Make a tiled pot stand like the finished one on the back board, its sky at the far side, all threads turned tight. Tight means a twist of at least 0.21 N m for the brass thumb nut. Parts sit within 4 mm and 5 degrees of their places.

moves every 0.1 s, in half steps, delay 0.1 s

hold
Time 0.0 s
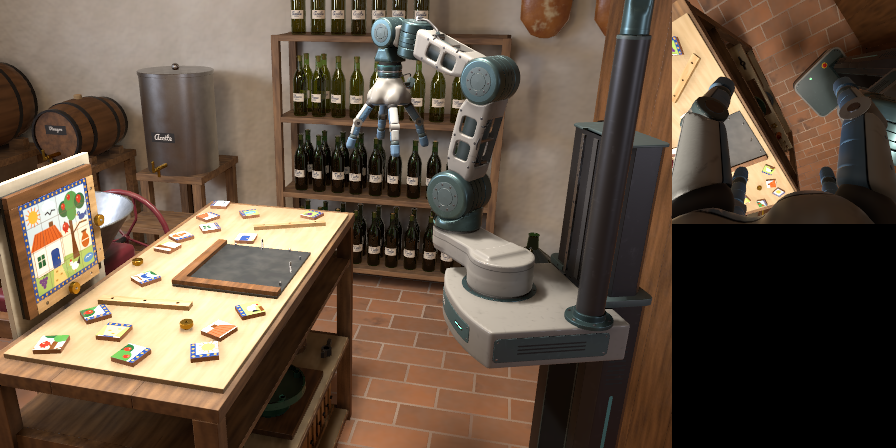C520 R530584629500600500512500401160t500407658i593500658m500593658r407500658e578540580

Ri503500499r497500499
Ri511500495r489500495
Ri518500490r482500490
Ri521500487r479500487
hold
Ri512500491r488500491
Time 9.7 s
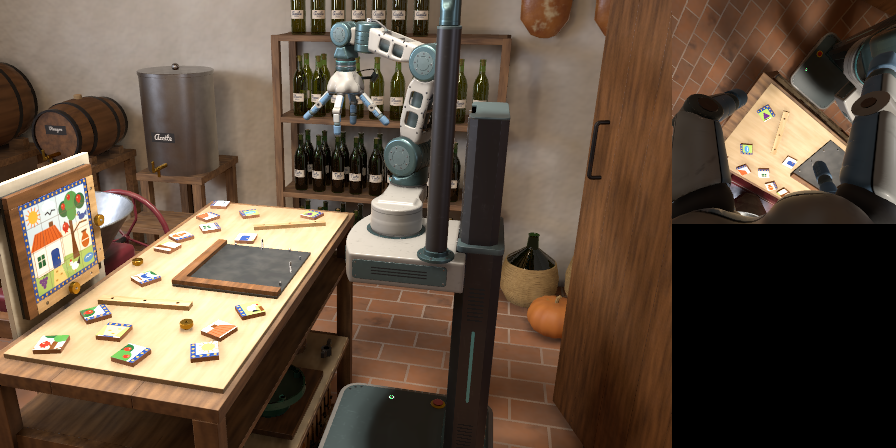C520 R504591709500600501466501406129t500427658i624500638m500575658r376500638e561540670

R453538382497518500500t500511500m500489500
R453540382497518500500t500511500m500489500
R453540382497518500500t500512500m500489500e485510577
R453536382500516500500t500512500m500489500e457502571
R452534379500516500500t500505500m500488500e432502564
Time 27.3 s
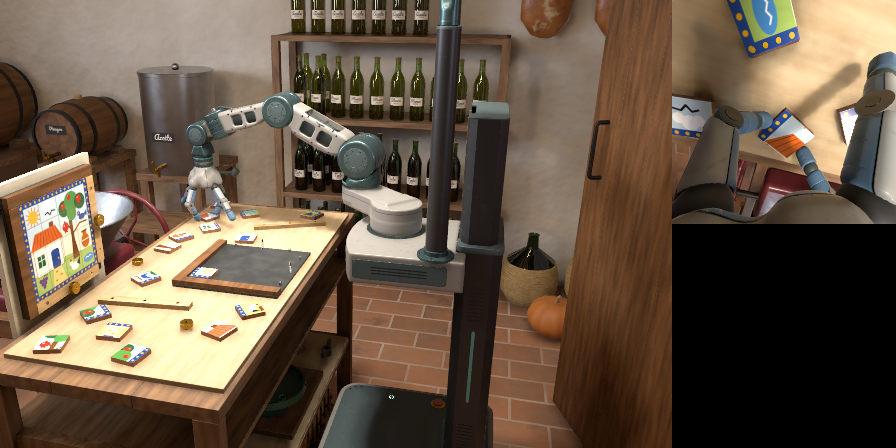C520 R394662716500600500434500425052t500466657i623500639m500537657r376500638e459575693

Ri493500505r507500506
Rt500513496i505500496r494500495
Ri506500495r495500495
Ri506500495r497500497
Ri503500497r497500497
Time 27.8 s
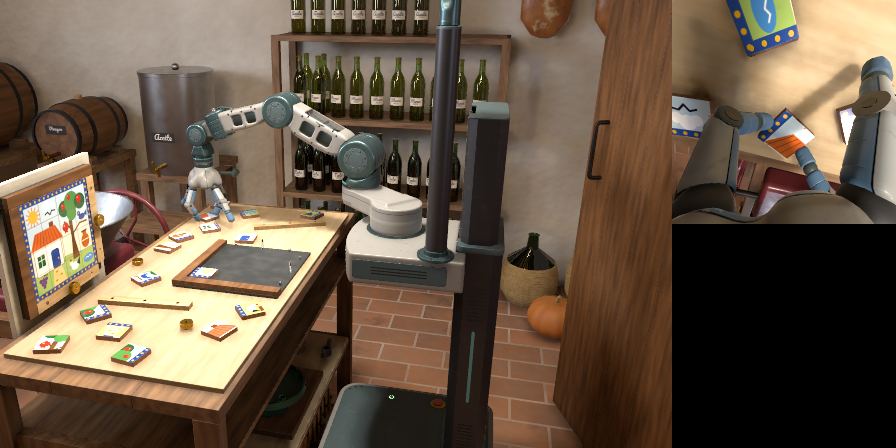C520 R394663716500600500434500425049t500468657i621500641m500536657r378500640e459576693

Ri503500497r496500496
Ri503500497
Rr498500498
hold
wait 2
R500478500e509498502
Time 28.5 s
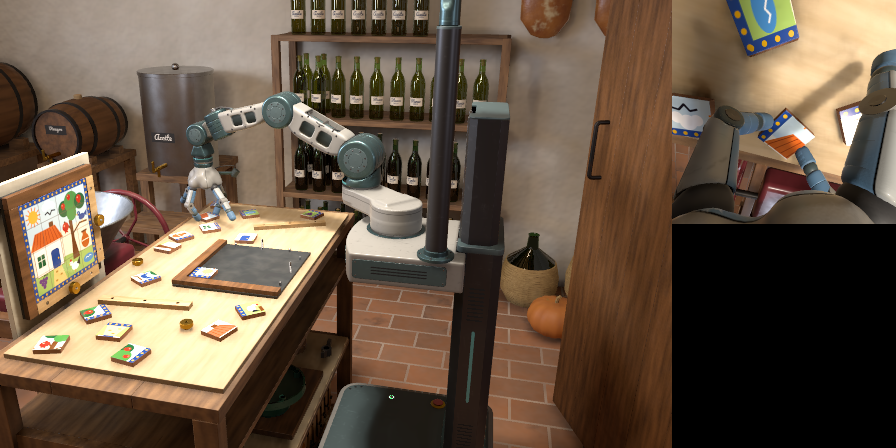C520 R394663716500600500434500425049t500468657i626500636m500536657r374500636e459576693

R501456496500504500500
R510440475500518500500
R516442447500534500500
R527464417500554500500
R534486397498570499500
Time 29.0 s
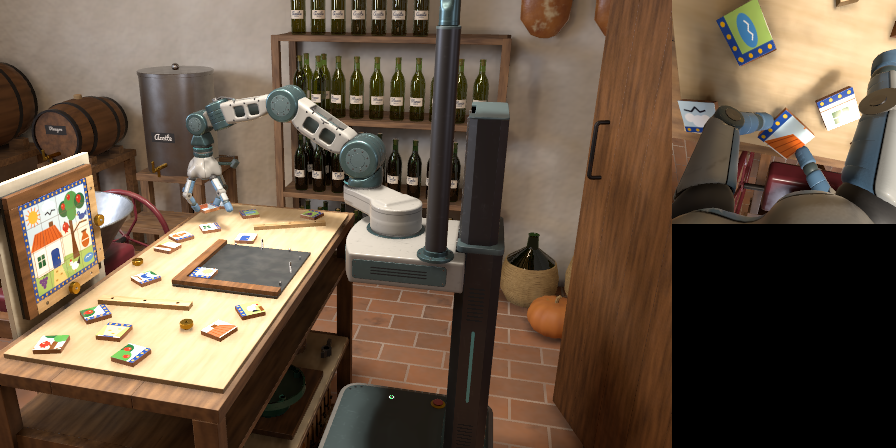C520 R396652711500600500425500434049t500468657i626500636m500536657r374500635e463569690

R537498384498580499500
R537500377498582499500
R539500375498584499500
R539498375498584499500
R539500375498584499500e525476451
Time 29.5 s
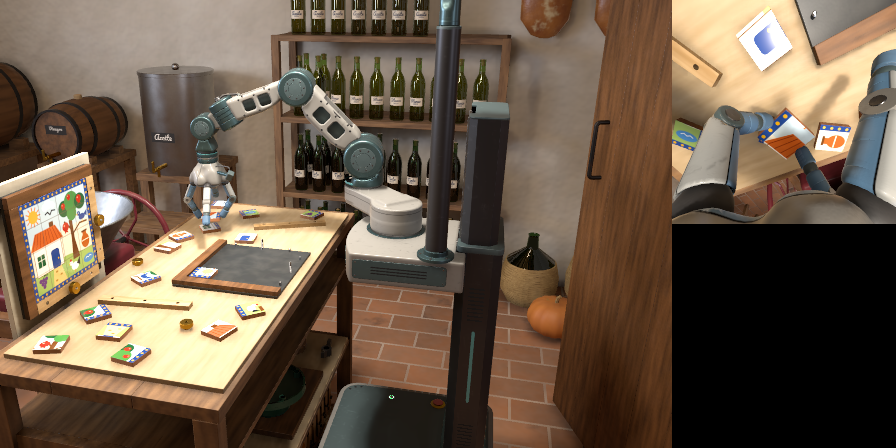C520 R406651681500600501400500500049t500468657i626500636m500536657r374500635e472556677

R539500375497584500500e523482454
R539498375497584500500
R539498375498584499500
R539500375498584499500
R539500375498584499500
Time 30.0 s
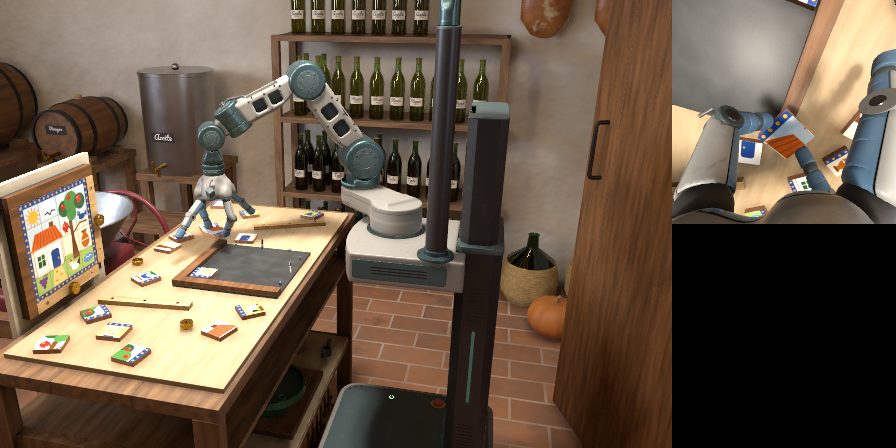C520 R416650648500600500429499571049t500468657i626500636m500536657r374500635e477550663

R539500375498584499500
R539500378500582500500
R536502389500576500500
R531506402497566500500
R524508427498550499500
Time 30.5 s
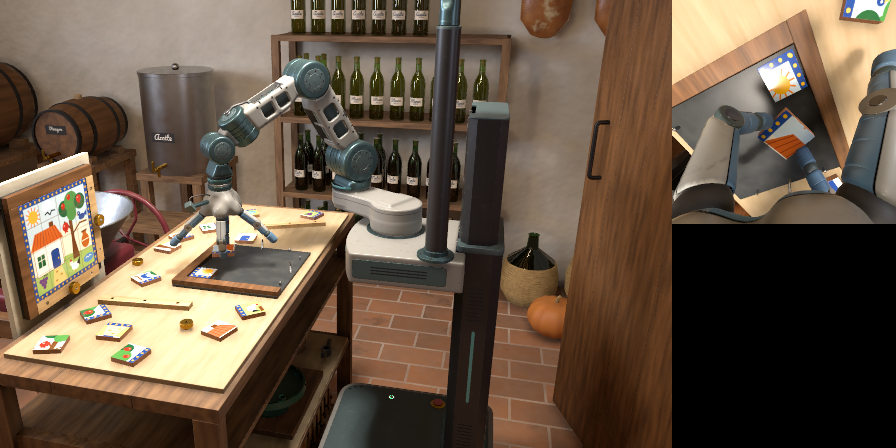C520 R425651618500600501490499600049t500468657i626500636m500536657r374500635e478548648

R515506451500536500500e498510476
R508502473500518500500
hold
R500500500497500500500
hold
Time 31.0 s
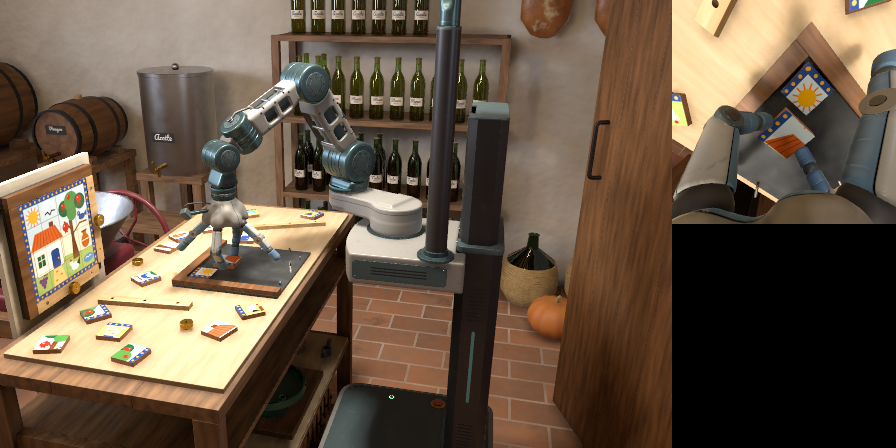C520 R430652604500600501525499597049t500468657i626500636m500536657r374500635e478550642

hold
R500520503
R500538503
R500540503
R500528500
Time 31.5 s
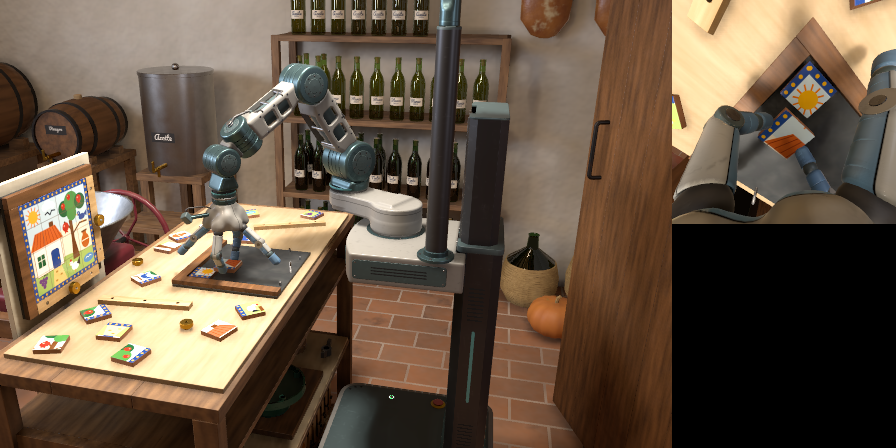C520 R430656604500600500525500597049t500468657i626500636m500536657r374500635e477551642

R500516500
R499508502
R493502502
R486500505
hold
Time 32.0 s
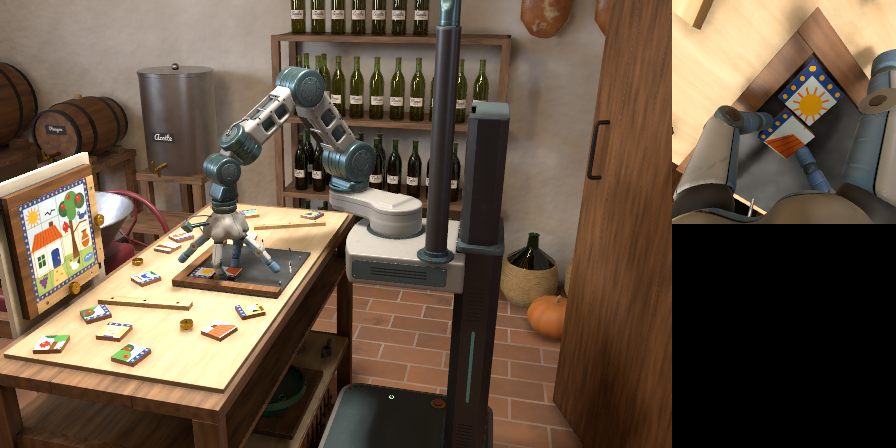C520 R429660604500600500525500597049t500468657i626500636m500536657r374500635e475552641

hold
hold
R500498500t500510497m500483494
Rt500503499m500494498
Rt500499500m500501500
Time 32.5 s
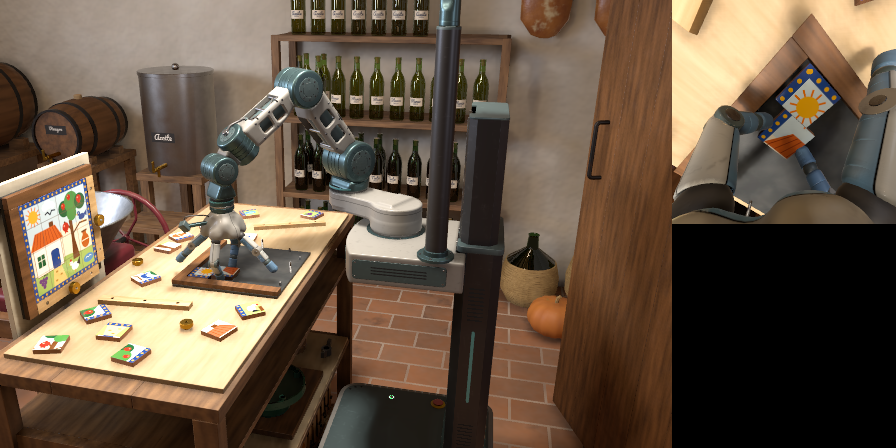C520 R428660605500600500525500597050t500467657i626500636m500536657r374500635e474553641

R500498500t500497500m500503500
R500494503490500503500t500495500m500505500
R502490504481500505500t500485500i499500501m500513500r501500501
R503488502474500508500t500487500m500511500r502500502
R501490496475500506500t500492500i498500502m500506501
R497494485483500502500
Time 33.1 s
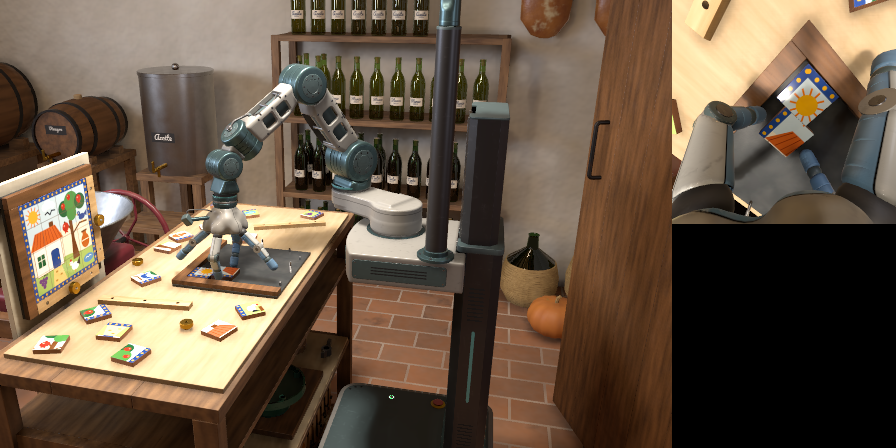C520 R428659605496599488525512596075t500453657i626500636m500547657r374500636e477551647

R491498475
R491500470
R491500470
R493500477r500500501
R494500482
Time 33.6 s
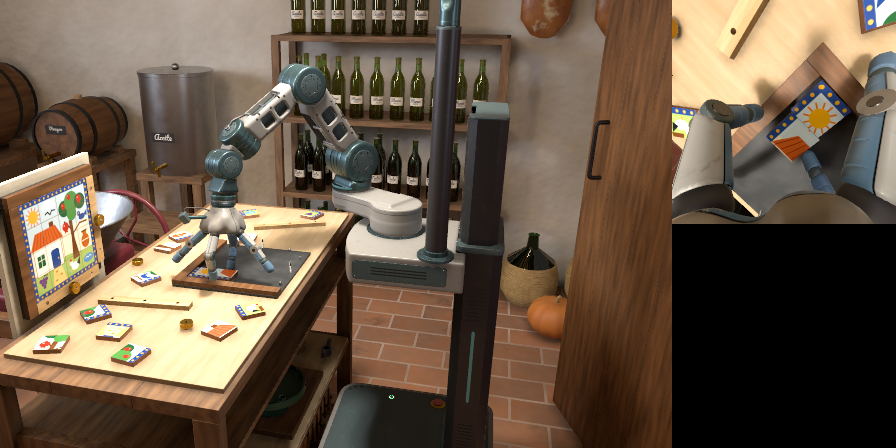C520 R427658598495598481525520595079t500452657i624500638m500549658r376500637e476551646

R496500489m500499499
R498500493
R498500496499500502500m500497499
hold
Rm500495500
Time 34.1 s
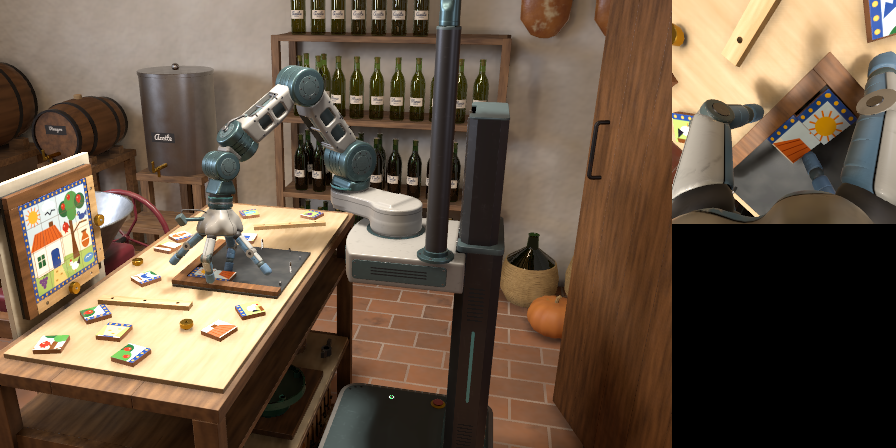C520 R426658596495598481525520595081t500452657i624500638m500552657r376500638e475552644

Rm500494500
R500500500
R502498507503500500500m500493499
R505494514506500499500m500493499
R504474511m500494499
R501458511503496500500m500500501
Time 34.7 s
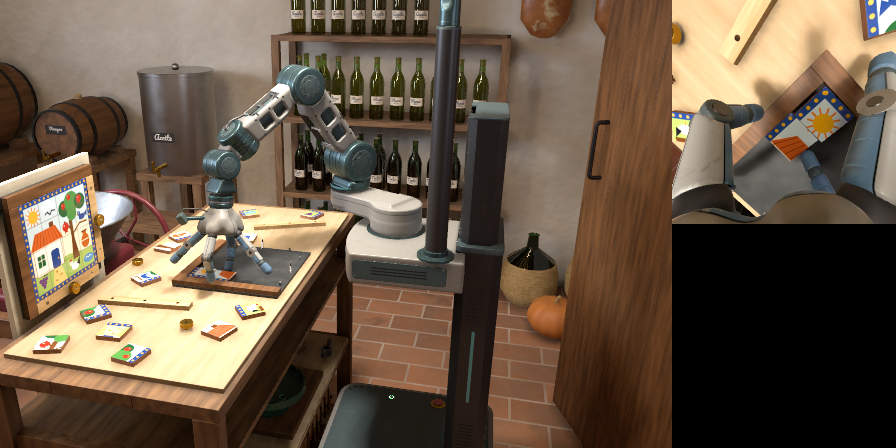C520 R426657597495598483525518595076t500452657i624500638m500547657r376500638e475551645

R495464529501482498500m500503501
R490482555501466498500
R482494588503446500500
R480498611504430501500
R477500624506420499500
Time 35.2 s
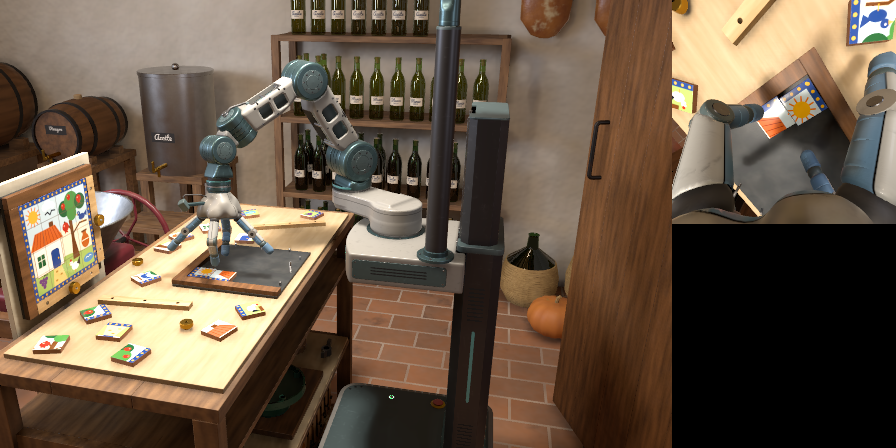C520 R424650609499599484501516599077t500452657i624500638m500547658r376500638e477549652

R476502631506418499500e487520553
R475502633504416501500
R478500632503416502500
R478500630505416504500
R476500628505416504500
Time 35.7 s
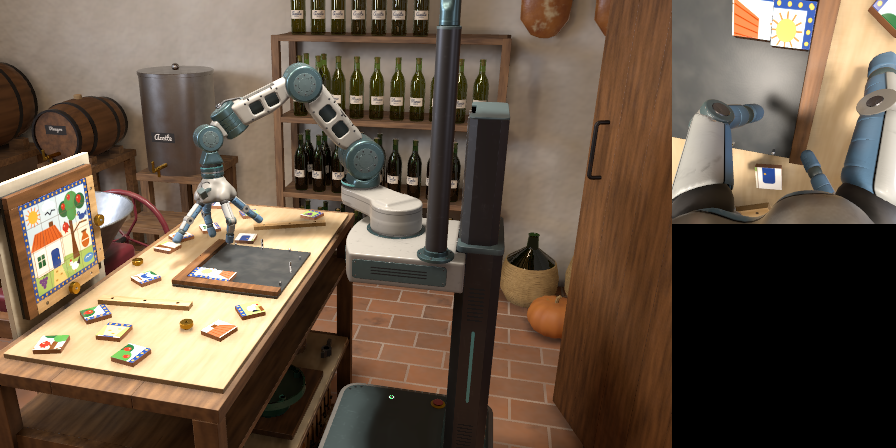C520 R418650643508599491432513573077t500452657i624500638m500548658r376500638e475553666

R476500631504416505500
R476500631504416505500
R478500630504416505500
R476500631502416504500
R476500631501418506500e495526549
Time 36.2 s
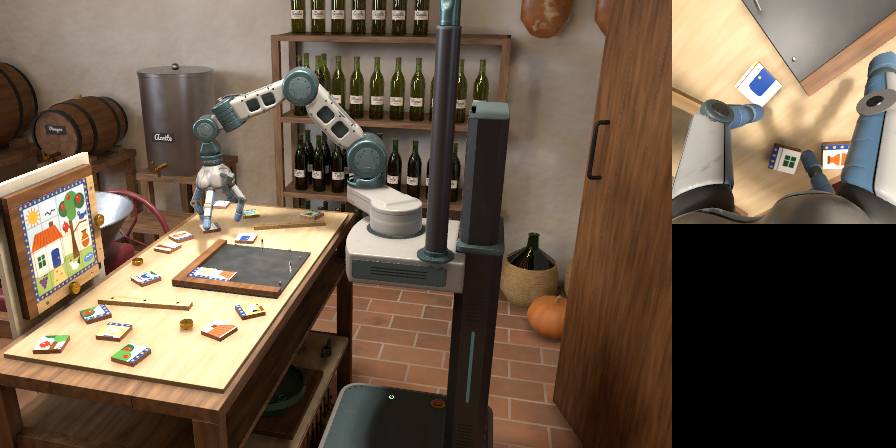C520 R412650678508600499400508504077t500452657i624500638m500548658r376500638e474557677

R476502631501418506500e493532551
R476500631501416506500
R475500630501416506500
R474500632501416506500
R476502631499418504500
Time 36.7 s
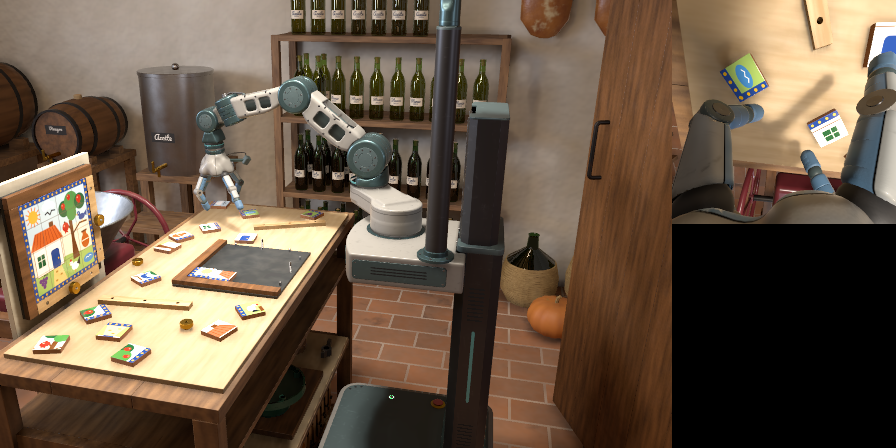C520 R406650713503600501426503433077t500452657i624500638m500548658r376500638e470565692

R478504620499424504500
R479506605499432504500
R481506579500448503500
R487508553502466501500
R490506525502482501500
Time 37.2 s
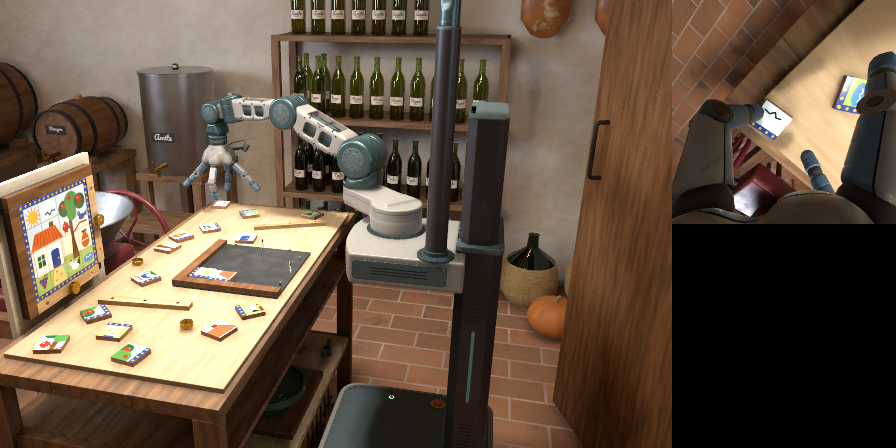C520 R402651743500600500482500402077t500452657i624500638m500548658r376500638e463581706

hold
hold
hold
hold
hold
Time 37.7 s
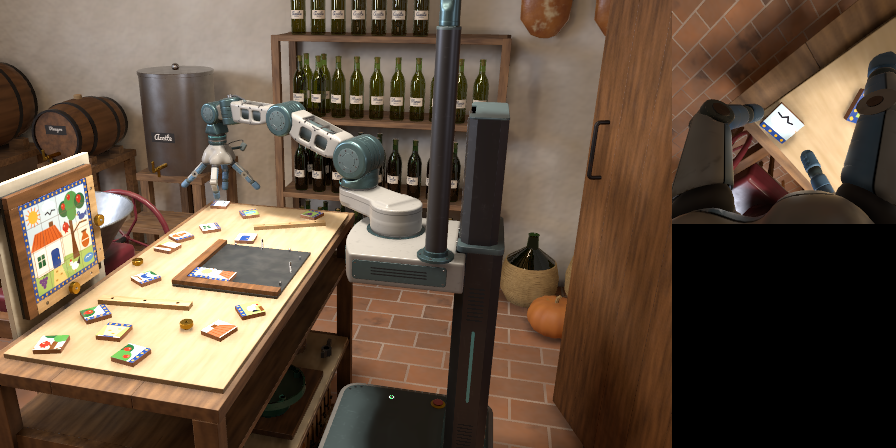C520 R400652746500600500490500400077t500452657i624500638m500548658r376500638e461584707

R498528499t500505500m500494500
R498554499
R497554500t500505500m500494500
R500534500t500505500m500494500
R500516500t500505500m500494500
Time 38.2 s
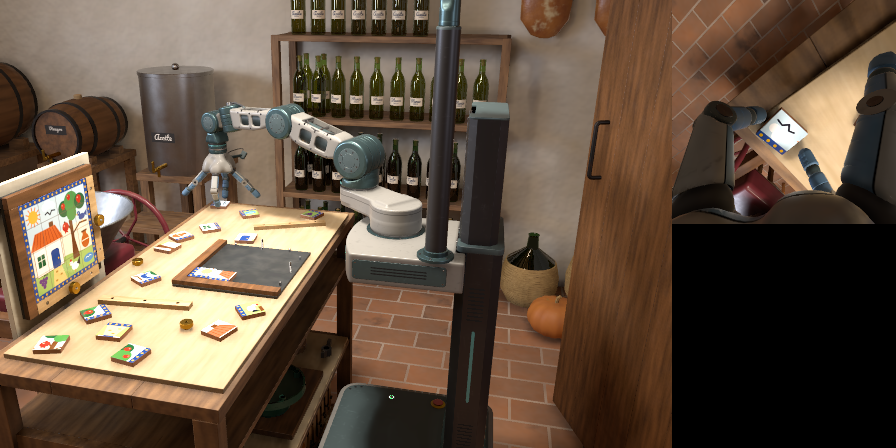C520 R400660746500600500490500401067t500456657i624500638m500542658r376500638e460587707

R500508500t500505500m500494500
Rt500505500m500494500
R500504500t500505500m500494500
Rt500505500m500494500
Rt500501500m500497499
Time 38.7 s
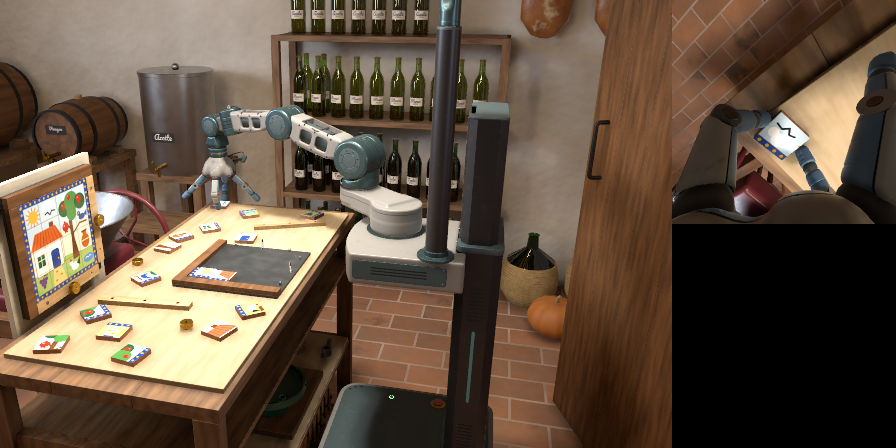C520 R400662746500600500490500401053t500464658i624500638m500536658r376500638e460587707

Rt500506498i497500503m500489496r502500502
Rt500511495i495500505m500480492r505500504
Rt500515494i493500506m500475490r507500506
Ri493500505r507500506
Ri493500505r507500505
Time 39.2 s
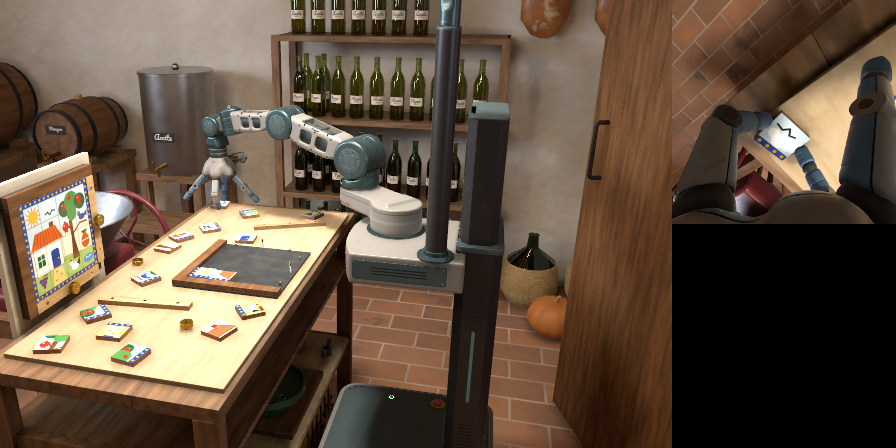C520 R400662746500600500490500401049t500466657i618500643m500534657r381500643e460588708

Ri493500505r507500505
Rt500513496i505500495r497500497
Ri507500494
Ri508500494r494500495
Ri507500494r493500494
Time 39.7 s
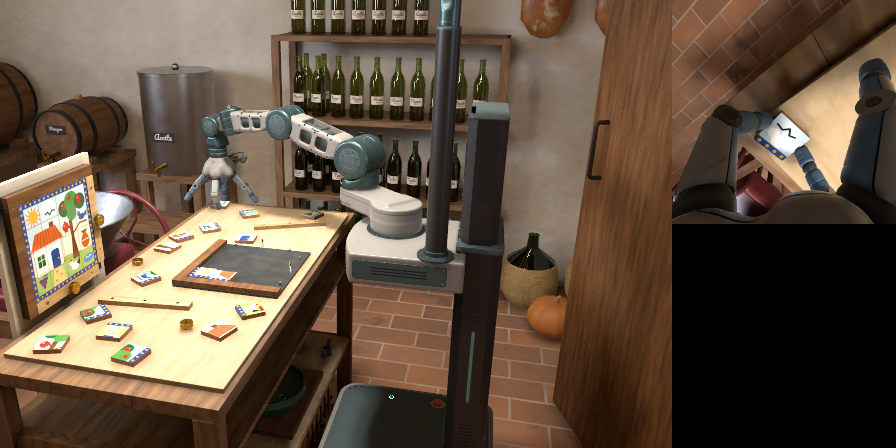C520 R400662746500600500490500401049t500466657i618500642m500534657r383500643e460588708

Ri507500494r493500494
Rr494500494
Rr496500496
hold
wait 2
R502480501e502498501
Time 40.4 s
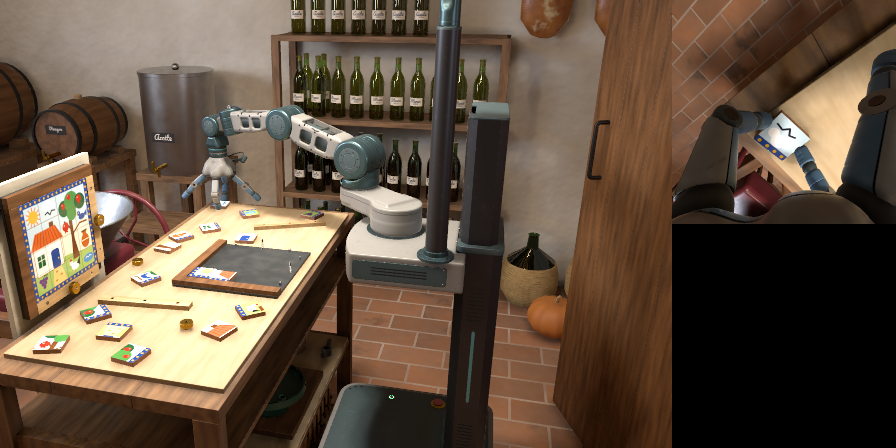C520 R400662746500600500490500401049t500466657i626500636m500534657r375500637e460588708

R501456498
R504440475
R507442445
R511462417500502500500
R516486398498504499500
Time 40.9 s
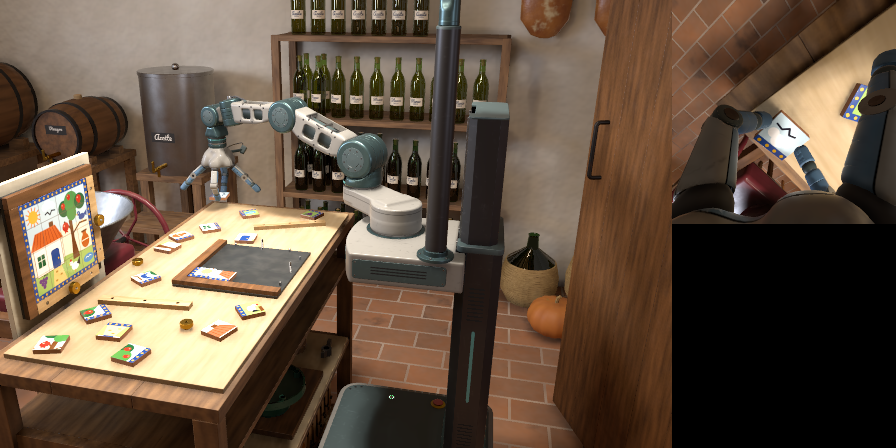C520 R401652741500600500490500401049t500466657i626500636m500534657r375500637e464580705

R520498384498506499500e536448454
R519498378
R519498378498504499500
R519500378498504499500
R519500378498504499500
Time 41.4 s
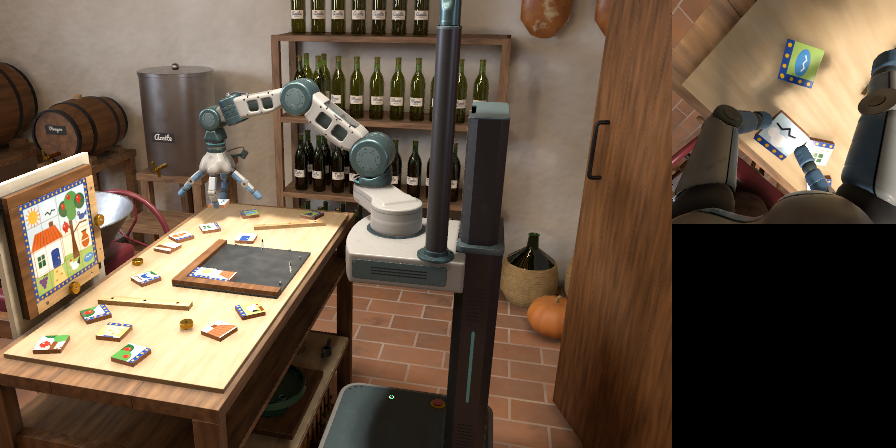C520 R406650711500600501486501401049t500466657i626500636m500534657r375500637e473565692

R519498378498504499500
R517500377498504499500
R517500377498504499500e515484451
R519498378498504499500e514490453
R521498379498504499500
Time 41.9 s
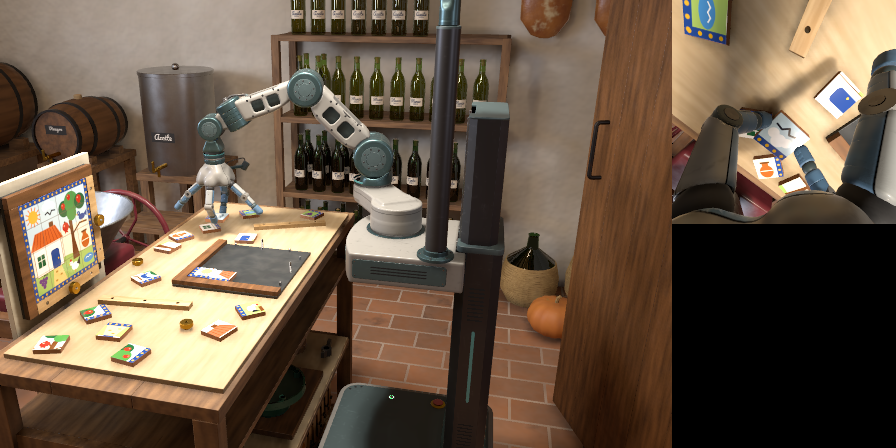C520 R411651678500600501481501402049t500466657i626500636m500534657r375500637e477558678

R519500378498504499500
R517500377
R519500378500504500500
R518500380500504500500
R516502388498504499500
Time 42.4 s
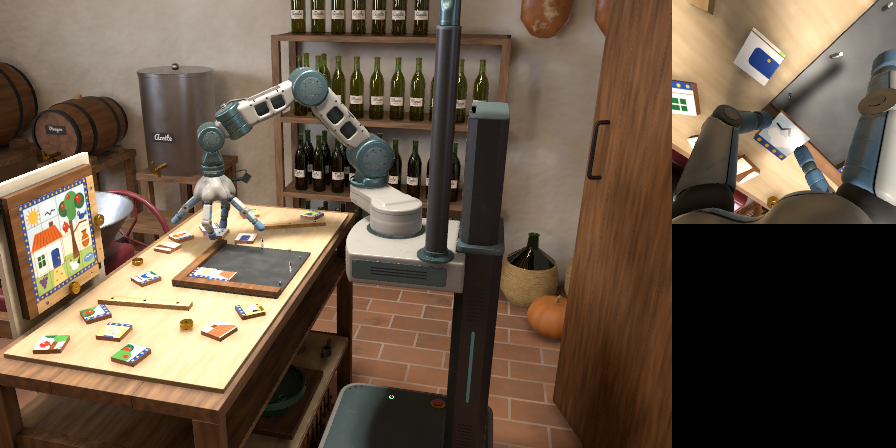C520 R416650646500600501477501403049t500466657i626500636m500534657r375500637e479555664

R515506403
R512508426499502502500e497510468
R509506449499502502500
R506502476
hold
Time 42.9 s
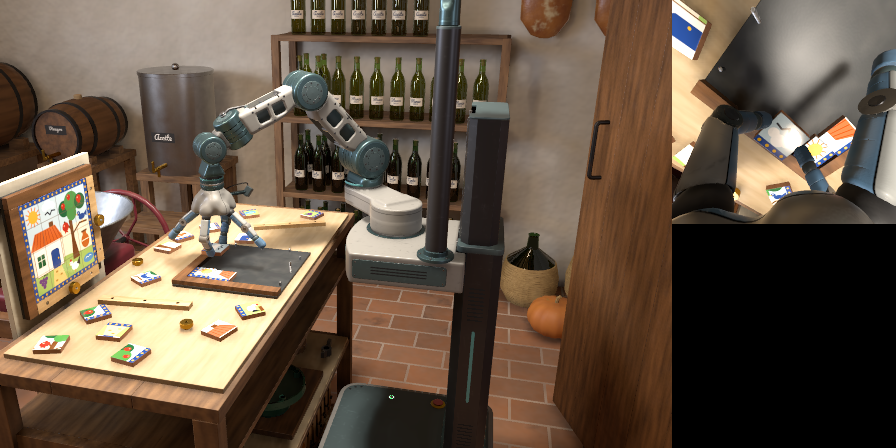C520 R420652623500600501474500403049t500466657i626500636m500534657r375500637e477556653

hold
hold
hold
hold
R500520500
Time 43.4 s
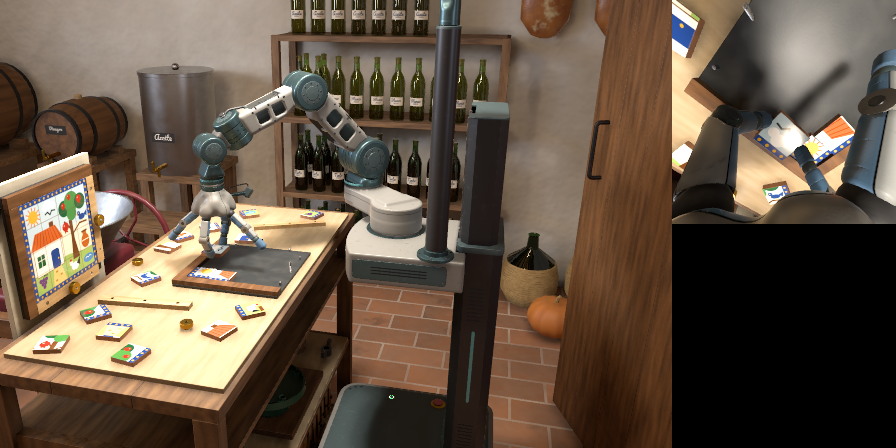C520 R420652622500600500474500403049t500466657i626500636m500534657r375500637e477556653

R499538502
R499540502
R500530500
R501516498
R500508500
